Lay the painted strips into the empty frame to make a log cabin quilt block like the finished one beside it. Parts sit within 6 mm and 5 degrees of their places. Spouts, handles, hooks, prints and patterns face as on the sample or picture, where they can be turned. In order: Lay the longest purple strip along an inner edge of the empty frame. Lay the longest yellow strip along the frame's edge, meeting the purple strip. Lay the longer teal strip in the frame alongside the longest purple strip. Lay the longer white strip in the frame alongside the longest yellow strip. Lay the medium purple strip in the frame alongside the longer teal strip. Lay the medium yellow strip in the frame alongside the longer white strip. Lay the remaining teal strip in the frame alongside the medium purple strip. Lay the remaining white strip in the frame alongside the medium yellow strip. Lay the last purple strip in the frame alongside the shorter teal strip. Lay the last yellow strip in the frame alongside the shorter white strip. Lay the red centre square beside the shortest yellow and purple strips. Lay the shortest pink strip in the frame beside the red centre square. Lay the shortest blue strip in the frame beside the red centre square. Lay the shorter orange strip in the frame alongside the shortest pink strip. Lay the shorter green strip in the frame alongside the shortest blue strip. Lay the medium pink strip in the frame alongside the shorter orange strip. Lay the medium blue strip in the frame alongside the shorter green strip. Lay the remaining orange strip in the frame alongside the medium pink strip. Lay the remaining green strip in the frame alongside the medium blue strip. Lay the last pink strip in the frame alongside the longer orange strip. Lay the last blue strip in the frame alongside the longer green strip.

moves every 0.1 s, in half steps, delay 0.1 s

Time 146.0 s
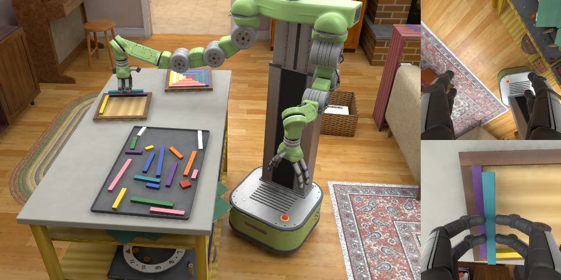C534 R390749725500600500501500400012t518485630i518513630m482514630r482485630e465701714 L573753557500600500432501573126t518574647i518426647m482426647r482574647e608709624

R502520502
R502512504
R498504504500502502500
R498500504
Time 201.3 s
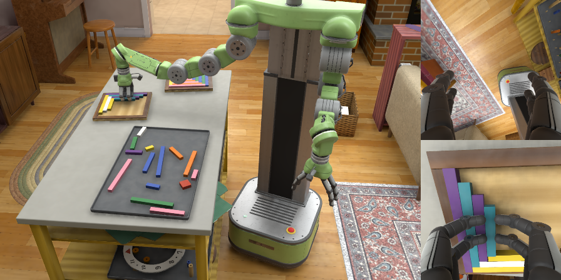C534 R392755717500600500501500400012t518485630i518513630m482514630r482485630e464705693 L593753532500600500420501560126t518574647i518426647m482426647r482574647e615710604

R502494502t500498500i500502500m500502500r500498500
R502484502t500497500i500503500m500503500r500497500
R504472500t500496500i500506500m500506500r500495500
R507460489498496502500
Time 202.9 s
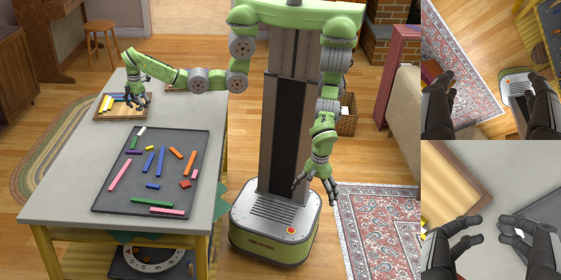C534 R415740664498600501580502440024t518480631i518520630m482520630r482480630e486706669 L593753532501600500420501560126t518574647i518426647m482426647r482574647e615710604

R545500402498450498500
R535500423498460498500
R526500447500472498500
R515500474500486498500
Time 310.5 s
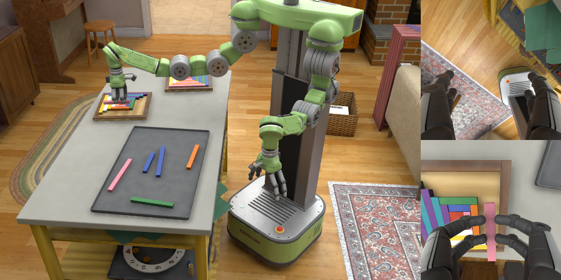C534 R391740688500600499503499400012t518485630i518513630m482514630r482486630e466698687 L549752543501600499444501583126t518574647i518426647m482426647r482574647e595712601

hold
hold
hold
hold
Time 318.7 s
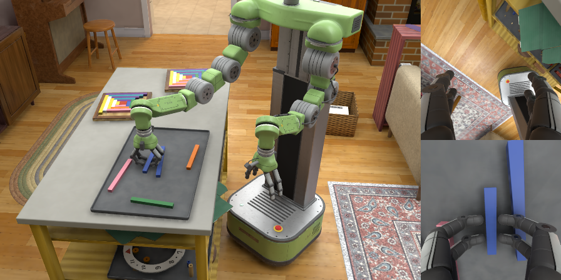C534 R435758586500600500599500484020t518483630i518518630m482518631r482482630e488704642 L548753544500600500445500584126t518574647i518426647m482426647r482574647e593712603

R500500504i500496500m500495500r500505500
Rt500498500i500499500m500499500r500501500
Rt500500499i500497498m500497498r500503498
Rt500502498i500494497m500494496r500506496
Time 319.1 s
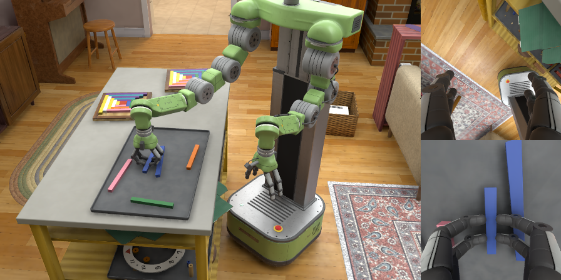C534 R435758586500600500599500484014t518485631i518516631m482515631r482486631e488704642 L548753544500600500445500584126t518574647i518426647m482426647r482574647e593712603

R500498502t500504497i500492496m500492495r500508495
R502484502t500501499i500497499m500496498r500504498
R502468504i500497499m500496498r500505498
R499448512t500501499i500496498m500495498
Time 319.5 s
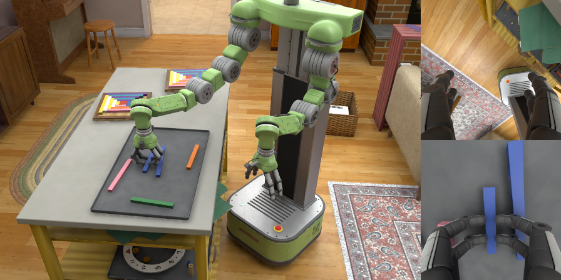C534 R435757586500600500599500484013t518485629i518514629m482514630r482486630e488703642 L548753544500600500445500584126t518574647i518426647m482426647r482574647e593712603

R495438527t500502499i500495498m500494498r500506497
R488436550500498500500t500503499m500494497r500507496
R483444575i500494497r500508496
R476458600502496500500m500493497
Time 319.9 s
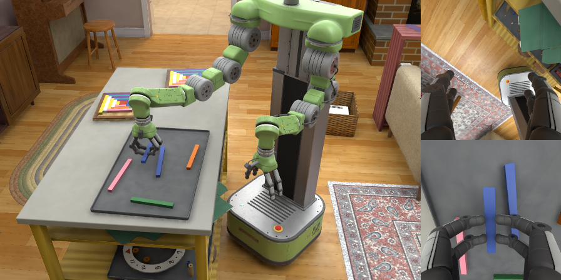C534 R433746591500600499599500484012t518485629i518514630m482514630r482486630e487701644 L548753544500600500445500584126t518574647i518426647m482426647r482574647e593712603

R470472618502494500500
R467484627502494500500
R467494629502494500500
R469500629502494498500
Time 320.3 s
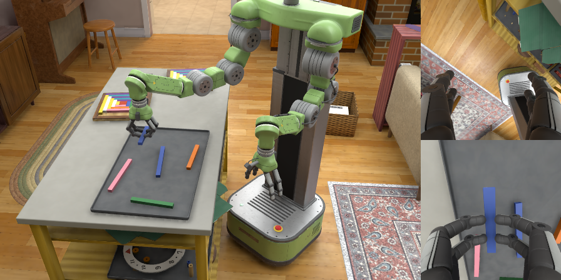C534 R427740613499600499599501488012t518485630i518514630m482514630r482486630e487702657 L548753544500600500445500584126t518574647i518426647m482426647r482574647e593712603

R469500629502494498500
R469500629
R469500627502496500500
R469500627502494500500
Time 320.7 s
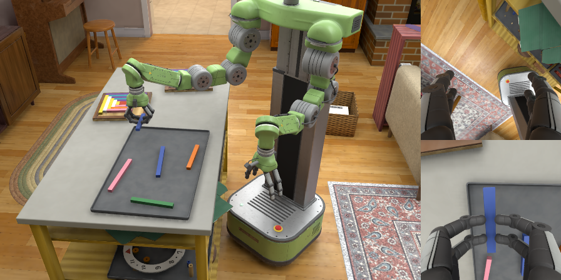C534 R420739640500600499600500491012t518485630i518514630m482514630r482486630e487702671 L548753544500600500445500584126t518574647i518426647m482426647r482574647e593712603

R468498625502494500500
R468498625500494502500
R469498627500494502500
R469498627502494500500
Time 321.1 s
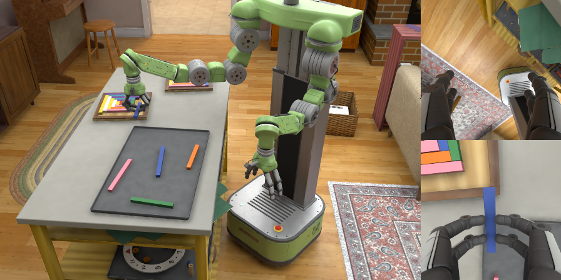C534 R413740666500600499600500496012t518485630i518514630m482514630r482486630e485701682 L548753544500600500445500584126t518574647i518426647m482426647r482574647e592712603

R470498622502496500500
R473498614502496502500
R476498602502496502500
R481498577
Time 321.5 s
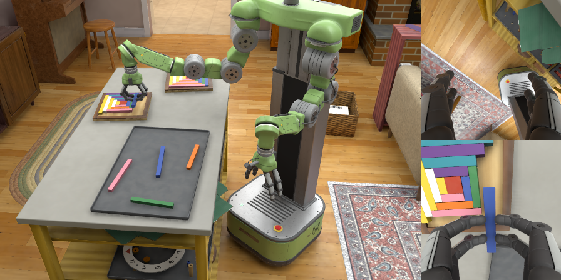C534 R407740691500600499600500499012t518485630i518514630m482514630r482486630e481699693 L548753544500600500445500584126t518574647i518426647m482426647r482574647e592712603

R488498552500498500500
R497496527
R501496508
hold
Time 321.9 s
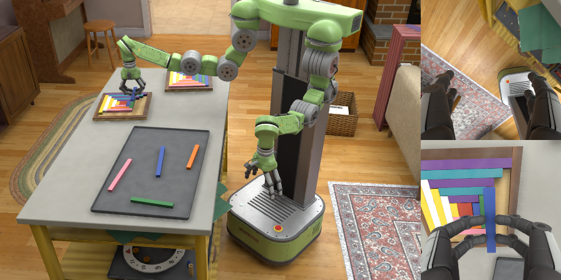C534 R404740704501600499600499501012t518485630i518514630m482514630r482486630e478697698 L547753544500600499445501584126t518574647i518426647m482426647r482574647e592712603

Re508478499
Re508476497 Le498502498
hold
R504498500500500502500
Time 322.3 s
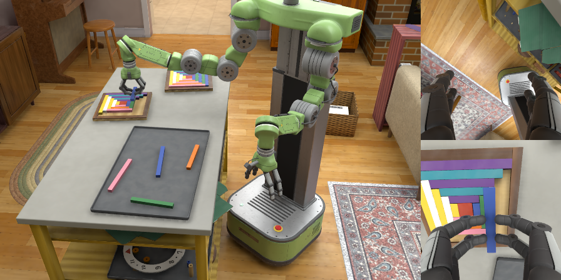C534 R403740704500600500600500501012t518485630i518514630m482514630r482486630e478695698 L548753544500600500445501583126t518574647i518426647m482426647r482574647e592712603

hold
Rm500494497
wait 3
R504496498
Rr500508495
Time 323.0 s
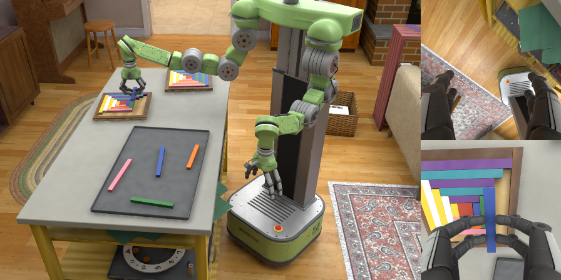C534 R404740703500600500600500501012t518485630i518514630m482514630r482486630e479694698 L548753544500600499445501584126t518574647i518426647m482426647r482574647e592712603

hold
hold
R504520498
R507540495
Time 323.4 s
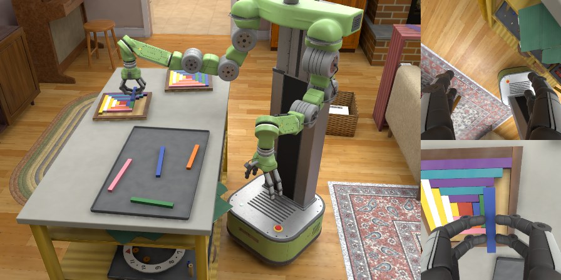C534 R404740703500600500600500501012t518485630i518514630m482514630r482486630e479694698 L548753544500600499445501584126t518574647i518426647m482426647r482574647e592712603

R507550495
R507544495500502500500
R506538497
R504530500
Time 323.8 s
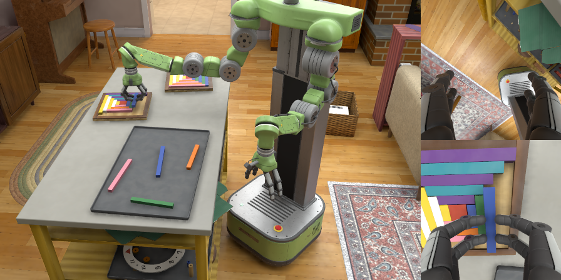C534 R405749702500600500600500501012t518485630i518514630m482514630r482486630e480700698 L548753544500600499445501584126t518574647i518426647m482426647r482574647e592712603

R500520502
R500512504
R498504504
R497500506
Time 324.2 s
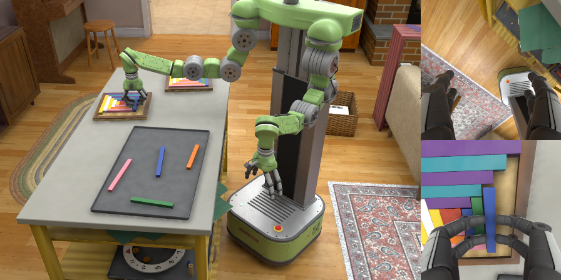C534 R404754702500600500600500500012t518485630i518514630m482514630r482486630e481703698 L548753544500600499445501584126t518574647i518426647m482426647r482574647e592712603

hold
hold
hold
R502498500t500501499i500497498m500497498r500504498
R502500500t500499500i500499500m500499500r500501500
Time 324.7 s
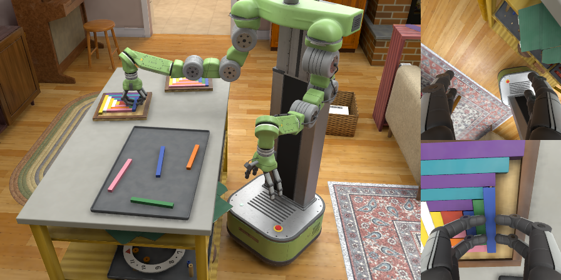C534 R404755703500600500600500500012t518485630i518514630m482514630r482486630e480703698 L548753544500600499445501584126t518574647i518426647m482426647r482574647e592712603

Ri500501500m500501500r500499500
R502494500t500498500i500502500m500502500r500498500
R502484500t500497500i500503500m500503500r500497500
R504472498t500496500i500505500m500505500r500495500
R509458491
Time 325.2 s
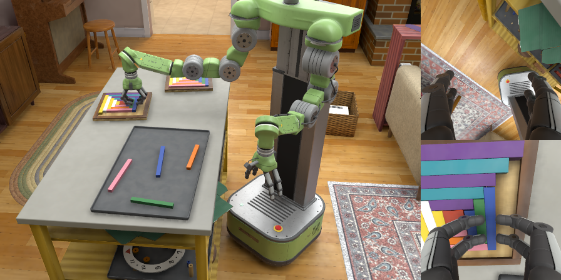C534 R404753703500600500600500500017t518483630i518516630m482516630r482484630e480703698 L547753544500600499445501584126t518574647i518426647m482426647r482574647e592712603

R514450478t500498501i500503501m500503500
R523450457500502500500i500502501
R535458435500504500500
R548468412500504500500
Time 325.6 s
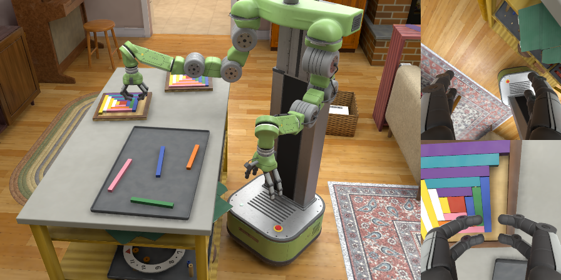C534 R407744697499600500600501499023t518480630i518519631m482520630r482480630e482699696 L548753544500600499445501584126t518574647i518426647m482426647r482574647e592712603

R558476396500506498500
R565486388500506498500
R565494390500506498500
R568500391500506498500
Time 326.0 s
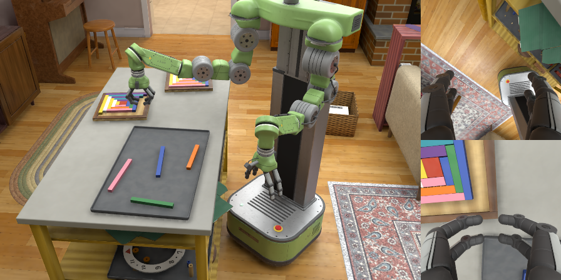C534 R418740676499600500600501495024t518480631i518520631m482520630r482480630e490700688 L548753544500600499445501584126t518574647i518426647m482426647r482574647e592712603

R570500391500506498500
R572500393498506498500
R574498395498506498500
R576498396
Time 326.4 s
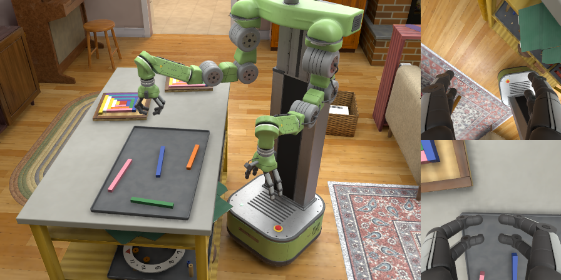C534 R432740653499600500600501491024t518480631i518520631m482520630r482480630e500702680 L548753544500600499445501584126t518574647i518426647m482426647r482574647e592712603

R577500398500504498500
R579500400500506498500
R579500402498506500500
R581500404498506500500
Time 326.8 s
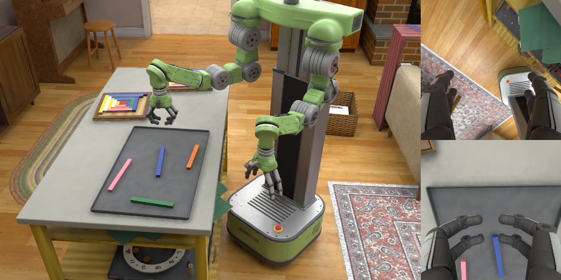C534 R448740632500600501599500487024t518480631i518520631m482520630r482480630e507704673 L548753544500600499445501584126t518574647i518426647m482426647r482574647e592712603

R583498404498506498500
R583498406500506498500
R584498409500506498500
R581500416
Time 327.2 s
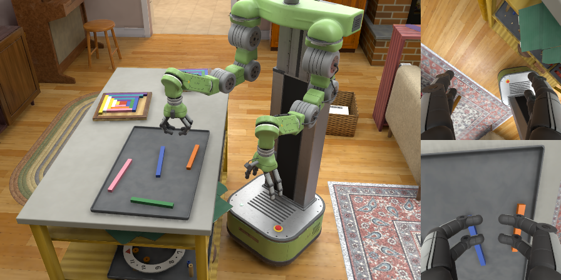C534 R465740611499600501599501483024t518480631i518520631m482520630r482480630e513705666 L548753544500600499445501584126t518574647i518426647m482426647r482574647e592712603

R572498427498504500500
R556498445498504500500
R540498465
R520500484
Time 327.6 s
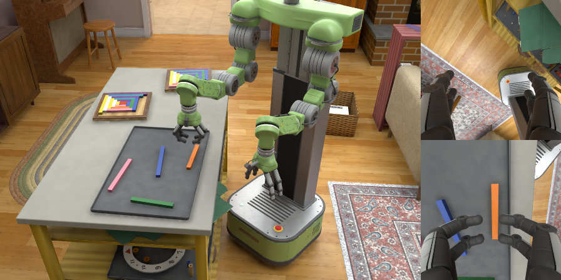C534 R479740597499600501598501480024t518480631i518520631m482520630r482480630e517705659 L548753544500600500445500584126t518574647i518426647m482426647r482574647e592712603

R506498497498500498500
hold
hold
R500500502
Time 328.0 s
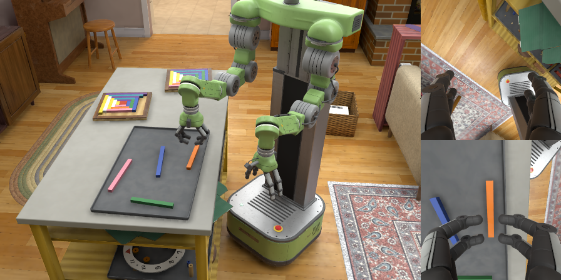C534 R480740596500600500598500480024t518480631i518520631m482520630r482480630e517705658 L548753544500600500445500584126t518574647i518426647m482426647r482574647e592712603

hold
R502510502
R500532502e503518506
R500552502e503530506 Le498498498
R500560502e505532507 Le500496498
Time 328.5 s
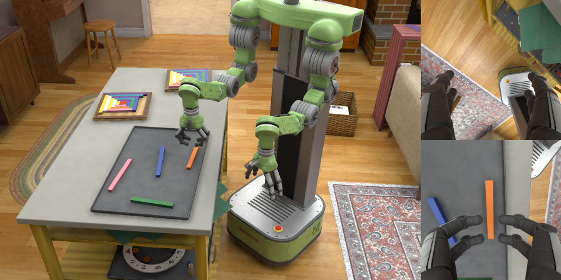C534 R481743596500600500598500480024t518480631i518520631m482520630r482480630e517707658 L548753544500600500445500584126t518574647i518426647m482426647r482574647e592712603

R500556502e505524509
R500546502
R500536502
R500526502
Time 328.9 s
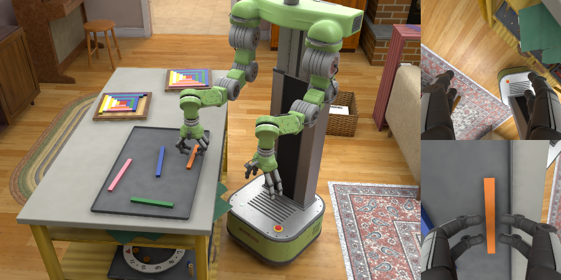C534 R480754596500600500598500480024t518480631i518520631m482520630r482480630e518712660 L548753544500600500445500584126t518574647i518426647m482426647r482574647e592711603

R500514502
hold
R502500502
hold
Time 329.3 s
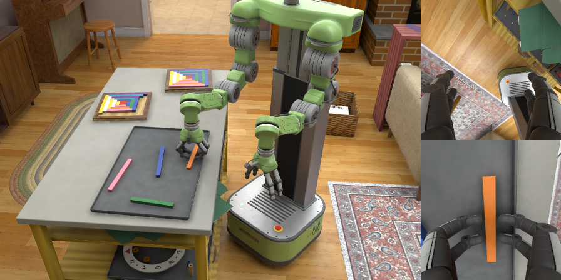C534 R480758596500600500598500480024t518480631i518520631m482520630r482480630e518715660 L548753544500600500445500584126t518574647i518426647m482426647r482574647e592711603

hold
hold
hold
R498500504
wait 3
Rt500506500i500495500m500495500r500505500
hold
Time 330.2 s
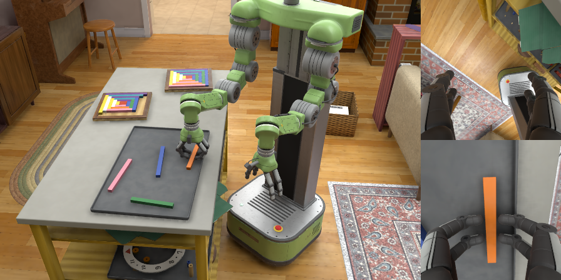C534 R480758596500600500598500480024t518480631i518520631m482520630r482480630e519715660 L548753544500600500445500584126t518574647i518426647m482426647r482574647e592711603

Ri500495500
Rt500503500i500495500m500495500r500505500
Rt500498500i500500499m500500501r500502500
Rt500500499i500497498m500497499r500503499
R500500502t500502497i500494496m500494496r500505496
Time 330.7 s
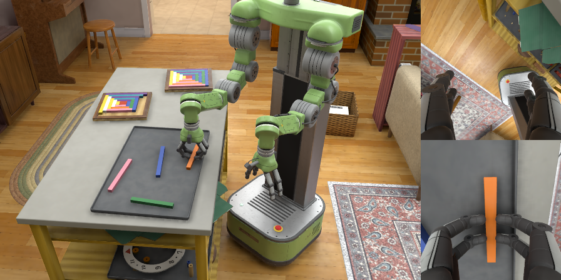C534 R480758596500600500598500480015t518484631i518516631m482515631r482485631e519715660 L548753544500600500445500584126t518574647i518426647m482426647r482574647e592711603

Rt500504497i500491495m500492495r500508495
R500490502i500492497
R500476502t500502499i500494498m500494498r500506497
R497458506500502500500t500503499m500494497r500507497
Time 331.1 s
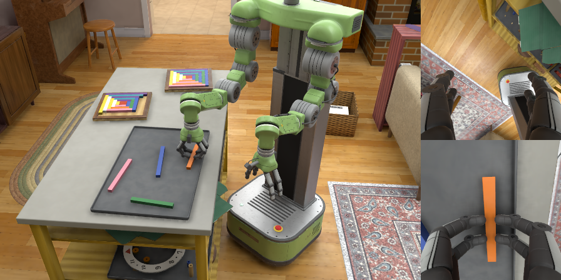C534 R480757596500600500598500480012t518485629i518514630m482514630r482486630e518714660 L548753544500600500445500584126t518574647i518426647m482426647r482574647e592711603

R488444514500506500500i500494497
R473440527500512500500
R453442546500520500500t500503498e484456516 Le498502498
R432452569500528500500
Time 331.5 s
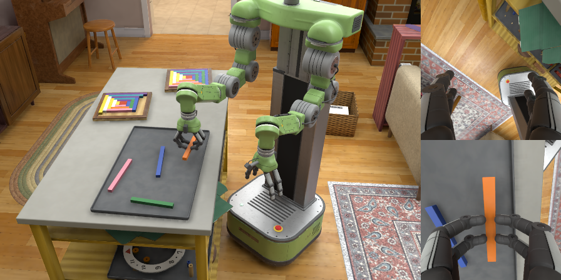C534 R476746600500600500597500474012t518485630i518514630m482514630r482486630e517708661 L548753544500600500445500584126t518574647i518426647m482426647r482574647e592711603

R413464585500536500500
R404480594500540500500
R401490598502542500500i500493496
R401498598502542500500
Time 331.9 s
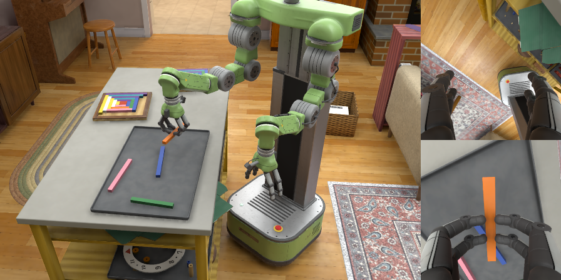C534 R458740617500600499586499450012t518485630i518514630m482514630r482486630e512703667 L548753544500600500445500584126t518574647i518426647m482426647r482574647e592712603

R401498596502540502500e457492525 Le498502498
R401498596500540502500e450492524
R403498596500542502500e445490525
R403498598502542502500e441486525
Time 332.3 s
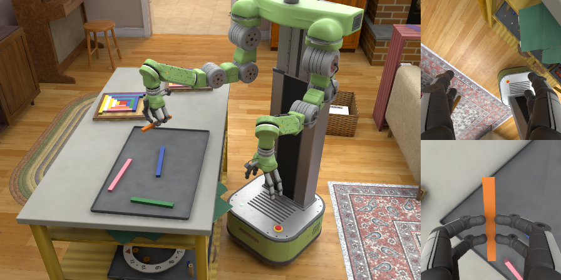C534 R437740637501600499568499427012t518485630i518514630m482514630r482486630e502701673 L548753544500600499445500583126t518574647i518426647m482426647r482574647e592712603

R401498596502542502500e436484524
R401498596500542502500e433484526
R401498596500542502500e427488529 Le498500498
R401496596500542502500
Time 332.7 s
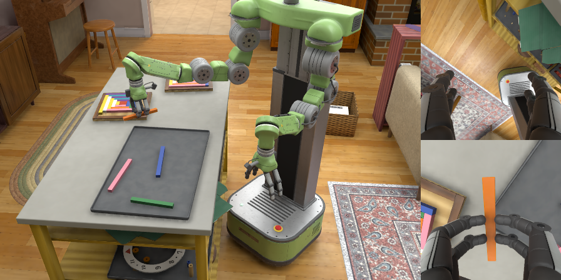C534 R416740658501600500543499410012t518485630i518514630m482514630r482486630e489698678 L548753544500600500445500584126t518574647i518426647m482426647r482574647e592712603

R402498594500540502500
R406496590500538504500
R413496583500536504500
R430496569500530504500
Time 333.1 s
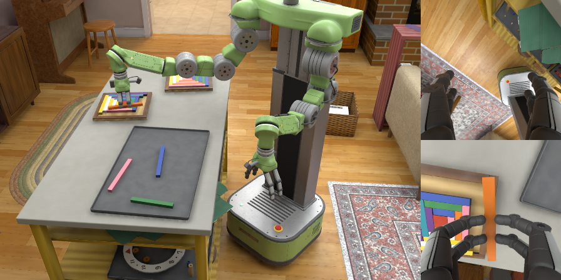C534 R396740677501600499515499401012t518485630i518514630m482514630r482486630e472694685 L548753544500600499445501584126t518574647i518426647m482426647r482574647e592712603

R449496548500522504500
R471496528500514504500
R489496509
hold
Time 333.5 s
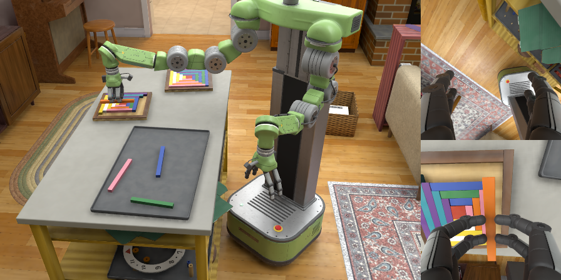C534 R386740687500600499501499400012t518485630i518514630m482514630r482485630e463688690 L547753544500600499445501584126t518574647i518426647m482426647r482574647e592712603

hold
hold
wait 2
R504496498
hold
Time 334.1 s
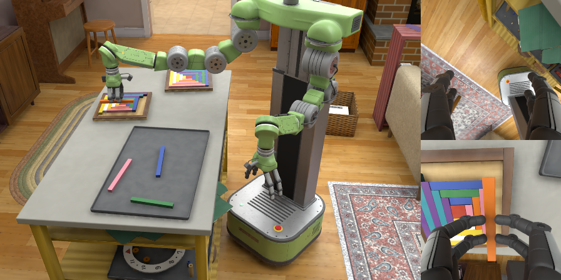C534 R386740686500600500501500400012t518485630i518514630m482514630r482485630e463688690 L548753544500600499445501584126t518574647i518426647m482426647r482574647e592712603

hold
hold
R506518497
R507538493
